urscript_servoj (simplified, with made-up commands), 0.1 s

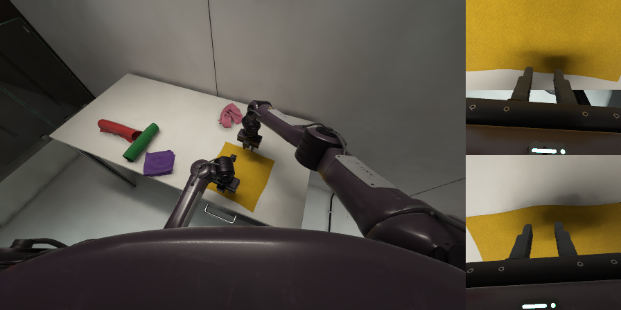R joints 63 1 -80 28 -65 -24 -44, 605 -83 935, 9 -4 -100, -45 -89 -1, 32. L joints 0 -5 -18 91 -62 -96 53, 378 31 937, 0 1 -100, -45 -89 0, 31. Torso joints 945. Base. Head 0 58. Camera 126 0 1641, 53 0 -85, 0 -100 0
right: servoj([1.1072, 0.0207, -1.3939, 0.4930, -1.1362, -0.4177, -0.7673])
right: rq_move(181)
left: servoj([0.0021, -0.0844, -0.3178, 1.5888, -1.0821, -1.6674, 0.9312])
left: rq_move(184)
set_torso([0.945])
set_base([0.000, 0.000, 0.0000])
set_head([-0.0002, 1.0135])

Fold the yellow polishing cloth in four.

right: servoj([1.1071, -0.0021, -1.4001, 0.4503, -1.1268, -0.4137, -0.7847])
left: servoj([0.0110, -0.0678, -0.3343, 1.5749, -1.0747, -1.6457, 0.9412])
set_base([0.000, 0.000, 0.0001])
set_head([-0.0002, 1.0123])
